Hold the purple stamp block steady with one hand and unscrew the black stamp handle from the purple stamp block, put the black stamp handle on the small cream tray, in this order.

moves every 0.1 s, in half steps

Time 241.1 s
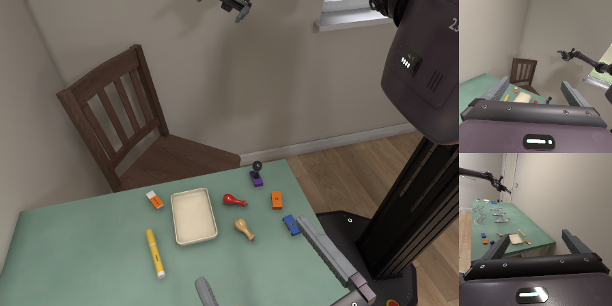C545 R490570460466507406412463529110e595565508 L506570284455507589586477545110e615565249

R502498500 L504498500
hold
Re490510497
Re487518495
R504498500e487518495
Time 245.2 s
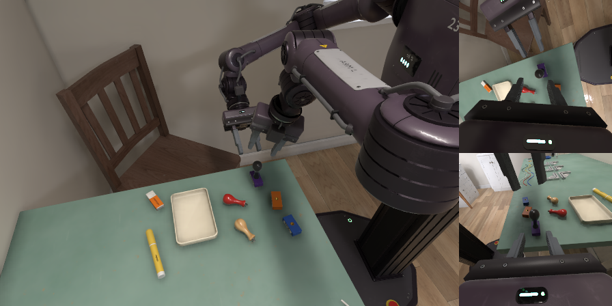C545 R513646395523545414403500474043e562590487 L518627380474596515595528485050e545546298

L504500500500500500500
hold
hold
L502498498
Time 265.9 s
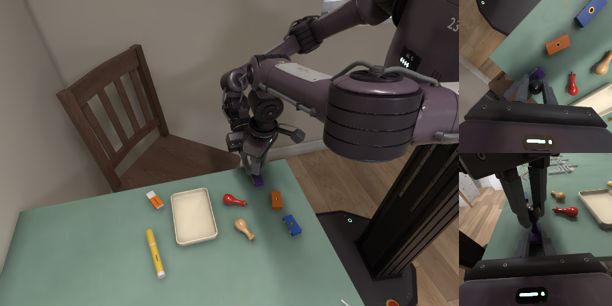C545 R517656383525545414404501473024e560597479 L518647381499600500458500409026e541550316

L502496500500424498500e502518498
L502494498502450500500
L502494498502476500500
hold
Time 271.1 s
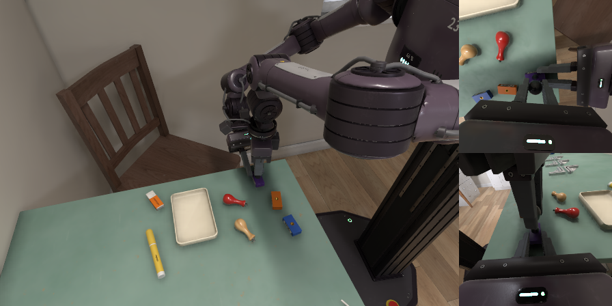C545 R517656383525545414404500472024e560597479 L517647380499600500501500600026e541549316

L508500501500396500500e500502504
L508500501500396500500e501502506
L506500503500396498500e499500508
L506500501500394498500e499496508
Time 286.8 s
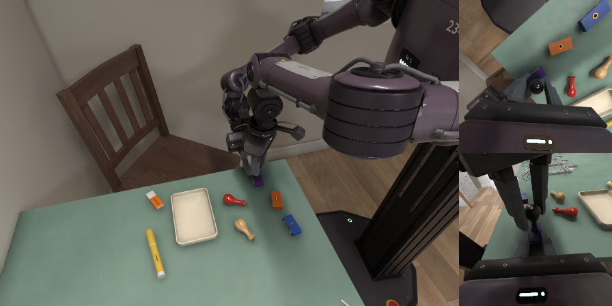C545 R517656383524545414404501473024e560597480 L518646381500600500448500415037e541549316

L504498496500608500500
L502498496500606500500e501468512
L502500498500606500500
L502498498500608500500e504464521
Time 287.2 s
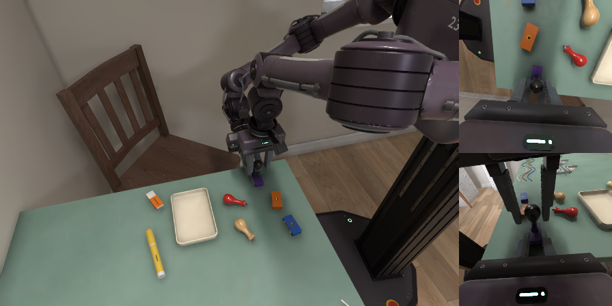C545 R517656383524545414404501473024e560596479 L518646381500600500405500470037e542542319

L502498498500608500500
L502498498500606502500
L504498498500606502500e506468523
L502498498500606500500
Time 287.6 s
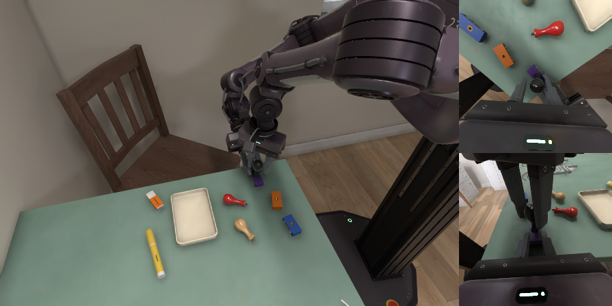C545 R517656383524545414404501473024e560597479 L518646381500600500419500558037e543534324

L502498498500606500500e504484515
L502500498500606500500e502498504
L502500498500608500500e501496506
L500498498500608500500e501494506
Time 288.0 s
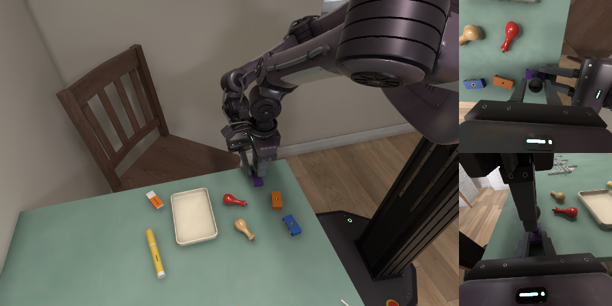C545 R517656383524545414404501473024e560597479 L518646381500600500477500597037e544531326

L502498498500606500500e500502502
L502498498500606500500e500502502
L502498498502608500500e500500502
L502498498502608500500e498504498
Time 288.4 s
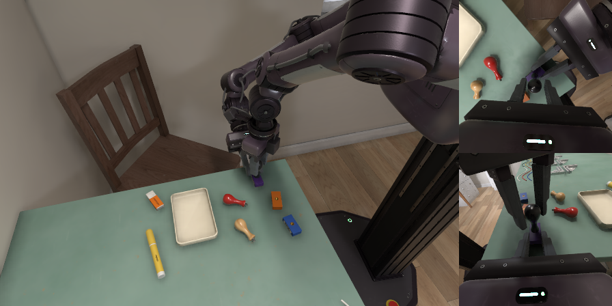C545 R517656383524545414404501473024e560597479 L518646381500600500564500577037e544531326

L502500498500606502500e498506498
L502500498500606502500e500504504
L504498500500608500500e500502504
L502498500500608500500e498506500
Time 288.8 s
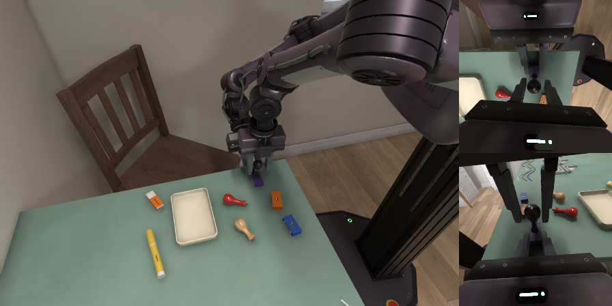C545 R517656383524545414404501473024e560597479 L518646381500600500599500516037e544531326

L502498498500608500500e498506500
L502498498500608500500e500502504
L502498498500606500500e502496504
L502498498500606500500
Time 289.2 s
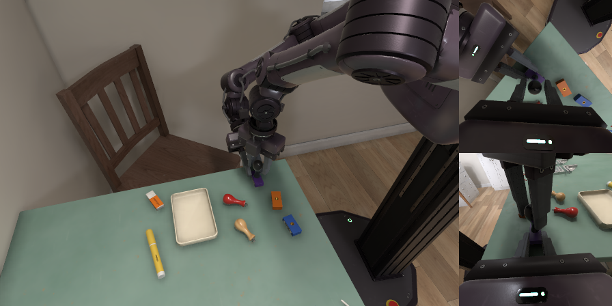C545 R517656383525545414404501473024e560597479 L518646381500600500573500431037e544531326

L502498498500600500480
L502498498500568500500
hold
L502500498500468500500
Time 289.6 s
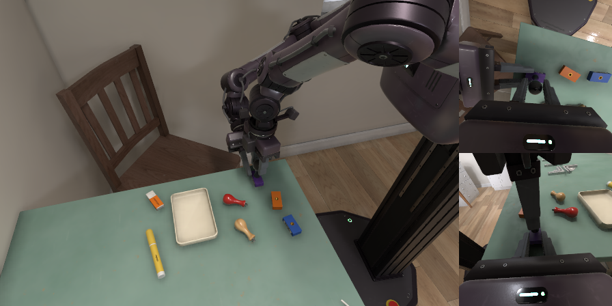C545 R517656383524545414404500473024e560597479 L518646381500600500543500410027e545527329

L502500498500418500500
L502500496500396500500
L502500496500394500500
L502500496500394500500
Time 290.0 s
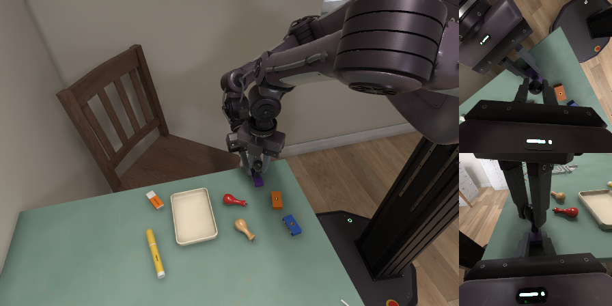C545 R517656383525545414404500472024e560597479 L518646381500600500594500465026e543533324

L504500496500394500500
L504500496500394500500
L504500496500394500500
L504500498500394500500
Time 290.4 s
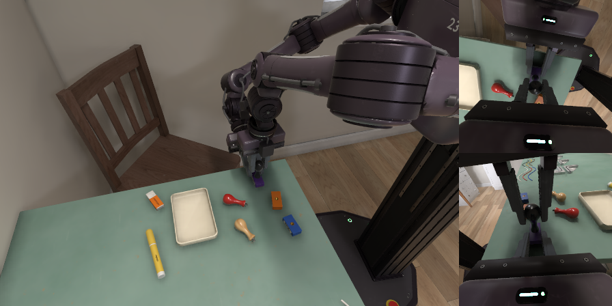C545 R517656383525545414404500472024e560597479 L518646381500600500594500535026e542541319

L504500498500396500500
L506500499500394500500
L506500499500394498500
L506500499500394498500e500514500
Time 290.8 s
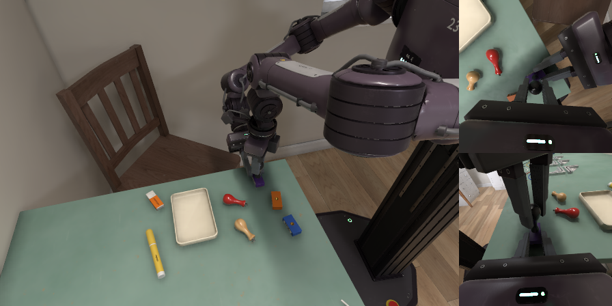C545 R517656383525545414404500472024e560597479 L517646381500600500540500592026e541548316

L506500499500396500500
Re494500495 L506500499500396500500e500502504
L506500501500394498500e499496508
L506500501500394498500e499500506
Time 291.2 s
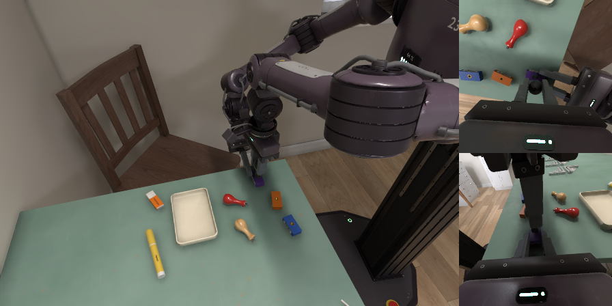C545 R517656383525545414404500472024e560596479 L517646380499600500461499592026e541549316

L508500501500396498500e499498506
L506500501500396498500e500504504
L506500503500394498500e499506506
L506500503500394498500e498504504
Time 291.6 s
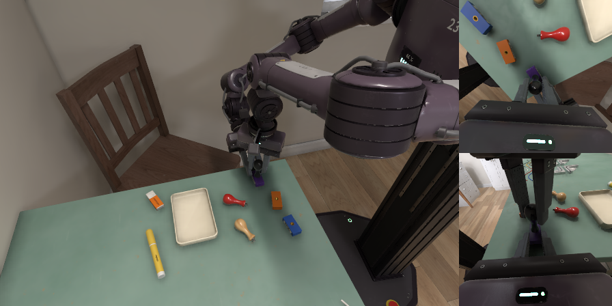C545 R517656383525545414404501472024e560597479 L517646380499600500404499526026e541549316

Re498500496 L506500503500396500500e499498506
L506500501500394500500e499500506
Re498502496 L506500501502394498500e500500504
Re498502496 L504500500502396498500e500506502
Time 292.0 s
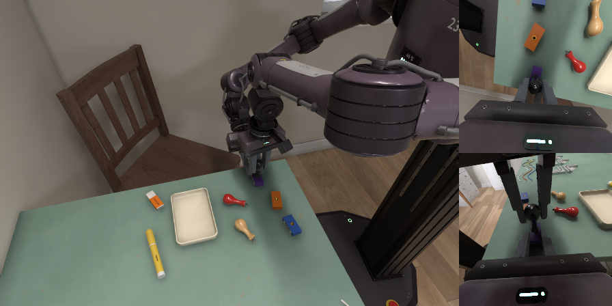C545 R517656383525545414404501472024e560597479 L518646380500600500414500449026e541548316

Re498502496 L504500500502396500500e500504504
L502500500502394500500
L502500500502398500500
L502498500502424500500e500518496
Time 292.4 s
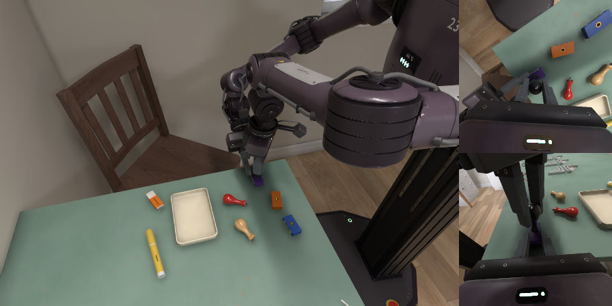C545 R517656383525546414404501472024e560597479 L518646381499600500467500406026e541552315

L502494500502452498500e498500502
L502494500502476500500
L504496500502492500500
hold
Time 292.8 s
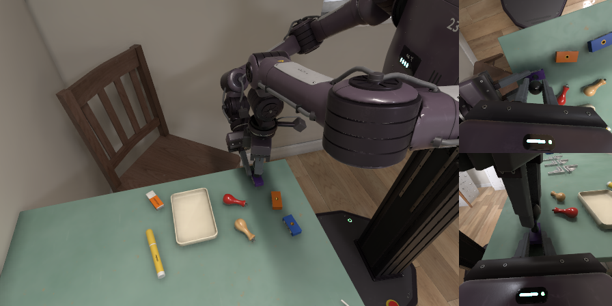C545 R517655383525545414404501473024e560597479 L518646381500600500489500401026e541552315

L502496500
L502496500500500500511
L502498500
L502502500502508500500
L502502498502546500500e498486502
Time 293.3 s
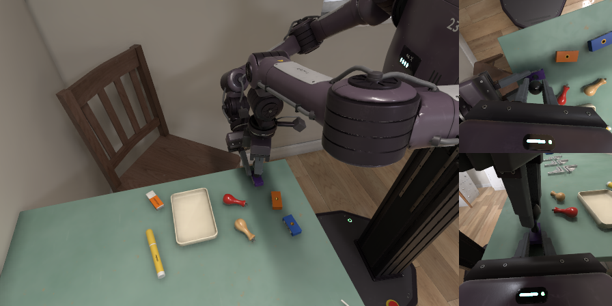C545 R517656383524545414404501473024e560597479 L518646381500600500487500401026e541552316

L502500498502586500500
L502498498500604500500
L504498498500608500500e501468514
L502498498500608500500
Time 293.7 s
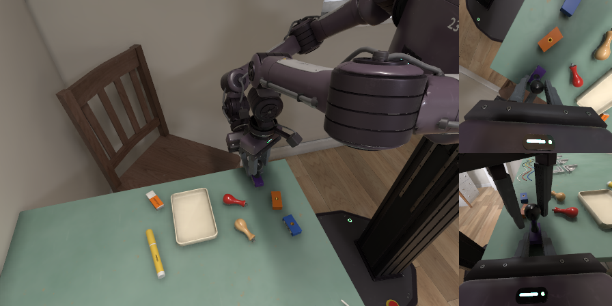C545 R517656383525545414404501473024e560597479 L518646381500600500431500427037e541545318

L502498496500606500500
L502498498500606502500e504464521
L502500498500606502500
L502498498500608500500
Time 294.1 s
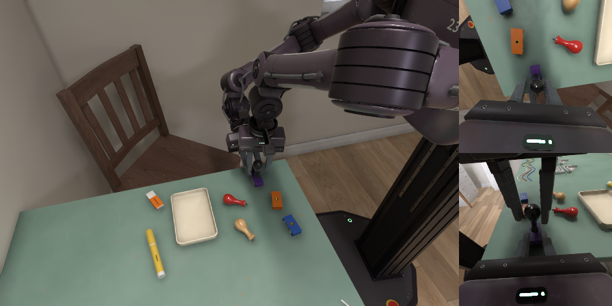C545 R517656383525545414404501473024e560597479 L518646381500600500401500510037e542538321

L502498498500608500500
L502498498500606500500e507466525
L502498498500606500500e504480517
L502498498500608502500e501496506
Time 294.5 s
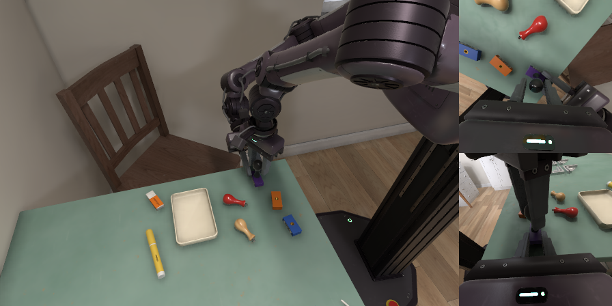C545 R517656383525545414404501473024e560597479 L518646381500600500432500573037e543532325

L502500498500608502500e501498506
L502498498500606500500e501496508
L502498498500606500500e500500504
L502498498500608500500e498506500
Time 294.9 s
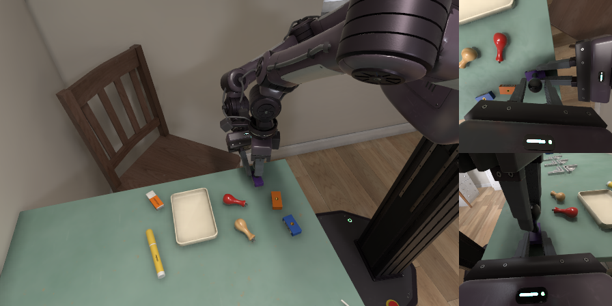C545 R517656383524545414404501473024e560597479 L518646381500600500507500600037e544531326

L502500498500608500500e500502502
L502498498500606500500e500502500
L502498498500606500500e498506500
L502498498500608500500e498504498
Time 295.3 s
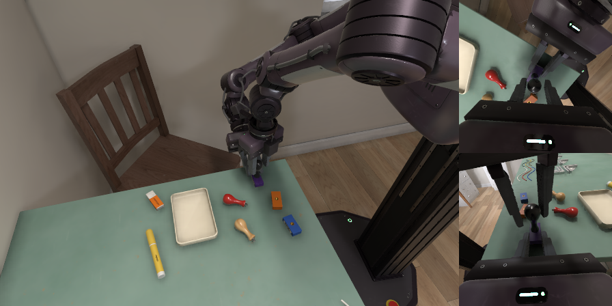C545 R517656383524545414404501473024e560597479 L518646381500600500584500555037e544531326

L502498500500608500500e500500502
L502500500500606500500e500502502
L502500498500606500500e500502502
L502498498500608500500e500502500
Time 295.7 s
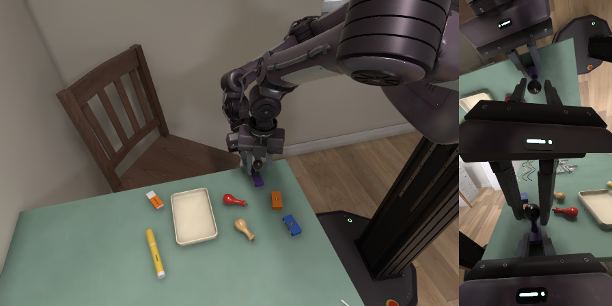C545 R517656383524545414404501473024e560597479 L518646381500600500599500486037e544531326

L502498498500608500500e500500502
L502498498500606500500
L502498498500600500480
L504498498500568500500
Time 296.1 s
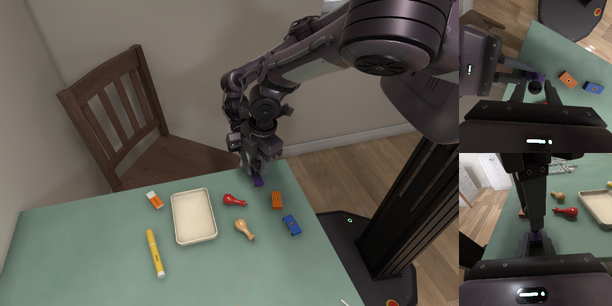C545 R517656383525545414404501473024e560597479 L518646381500600500550500413037e545528328

hold
L502500498500466500500
L500500496500418500500
L500500496502398500500
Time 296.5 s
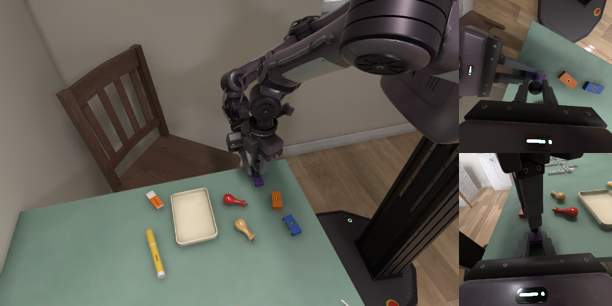C545 R517656383525545414404500473024e560597479 L518646381500600500565500424026e544529327

L502500496500394500500
L502500496500394500500
L504500496500396500500
L504500496500396500500
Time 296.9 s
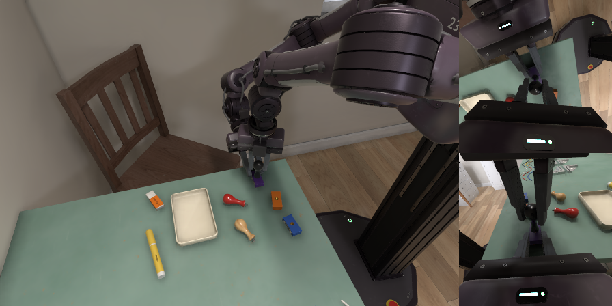C545 R517656383525546414404500472024e560597479 L518646381500600500600500494026e542537322

L504500496500394500500
L504500496500394500500
L504500496500394500500
L506500499500394500500
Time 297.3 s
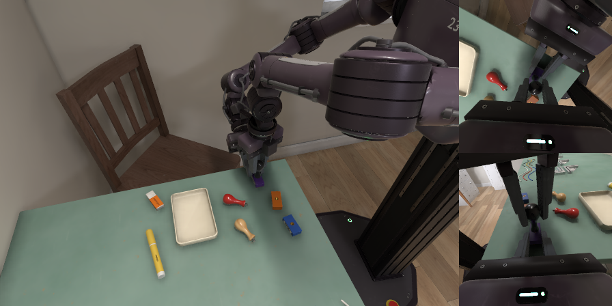C545 R517656383525545414404500472024e560597479 L517646381500600501573500568026e541545318

L506500499500394500500
Re494502495 L506500499500394500500e500512502
L506500499500396498500
L508500501500396498500e500502504
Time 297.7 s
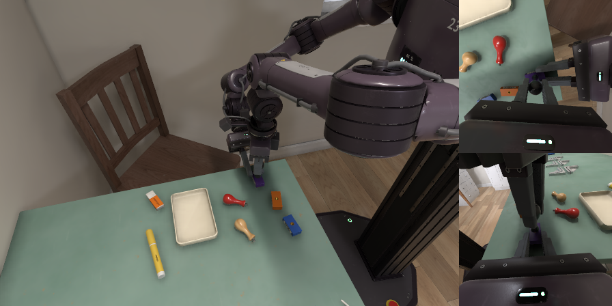C545 R517656383525545414404500472024e560597479 L517646380499600501511499599026e541549316

Re494500495 L508500501500394498500e499496508
Re494502495 L508500501500394498500e499498508
L508500501500396498500e499496506
L506500503500396498500e499504506
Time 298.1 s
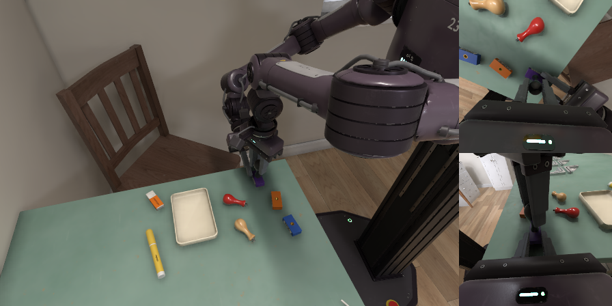C545 R517656383525545414404500472024e560597479 L517646380499600501428499570026e541548316

L506500503500394498500e499506506
L506500503500394498500e499504506
L506500503500396498500e499498508
Re496502498 L506500503500396498500e499502506
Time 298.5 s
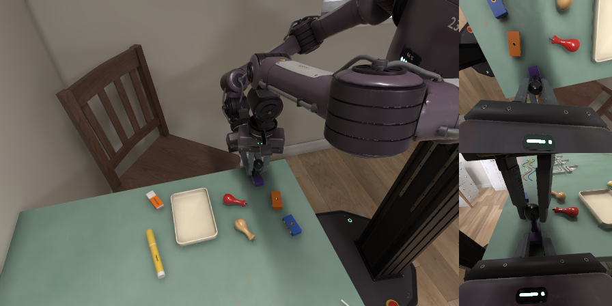C545 R517656383525545414404501472024e560597479 L517646380499600500400499507026e541548316

Re496502498 L506500503500394498500e499502506
L504500502502394498500e500504502
L504500502502396500500e500502502
L502500502502396500500
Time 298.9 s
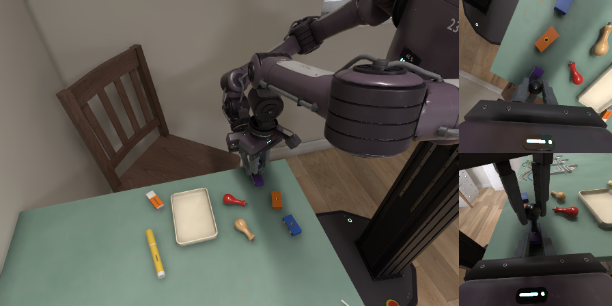C545 R517656383525545414404501473024e560597479 L518646380499600500433499426026e541548316

L502500502502398500500
L502496500502422498500e498518498
L502494500502452498500e500494502
L502494500502476500500
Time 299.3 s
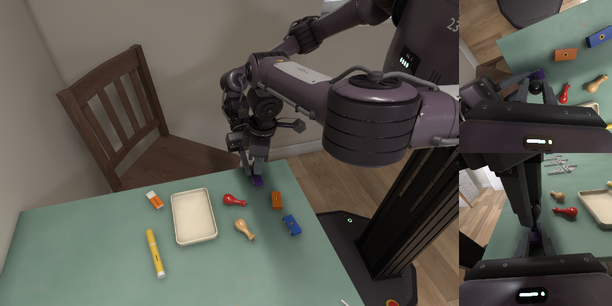C545 R516655383525546414404501473024e560597479 L518646380500600499486500401026e541551316

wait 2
L502496500
L502496500502500500511
L502498500
L502500500502502500500
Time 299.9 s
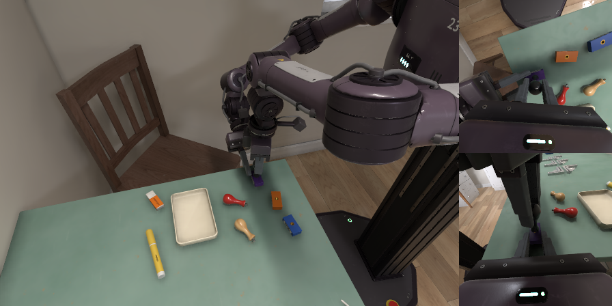C545 R516655383525545414404501473024e560597479 L518646381500600499489499401026e541551316

L502496500502516500500
L502488498502534500500
L502490496500564500500
L502496496500592500500e501470512
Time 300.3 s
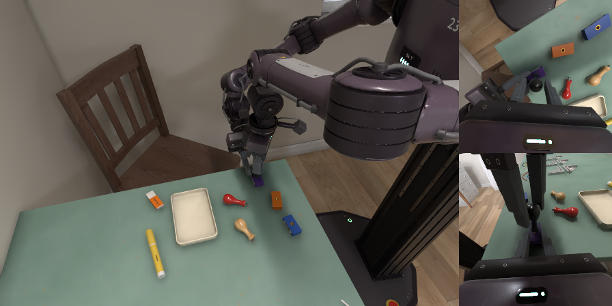C545 R517656383525545414404501473024e560597479 L518644381500600500462500407037e541549316

L504500498500602500500
L504498498500604500500
L502498498500604500500
L502498498500604500500e502468518
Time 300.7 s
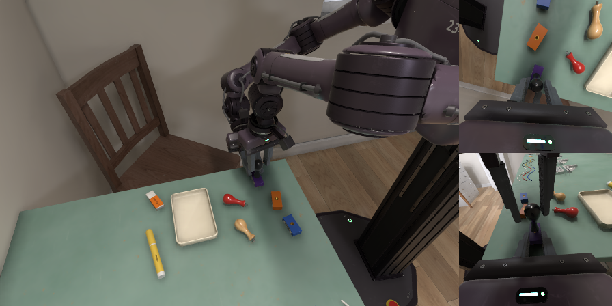C545 R517656383524545414404501473024e560598479 L518644381500600500408500462037e542542318

L502498498500604500500
L502498498500604502500
L502500498500604502500e506468521
L502498498500606500500
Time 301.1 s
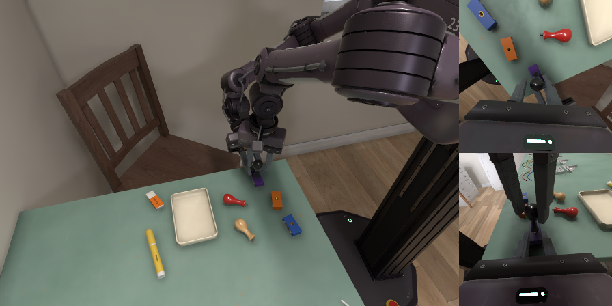C545 R517656383524545414404500473024e560597479 L518644381500600500408500539037e543534322

L502498498500606500500
L502498498500604500500
L502498498500602500500e503490510
L502498498500604500500e500502502
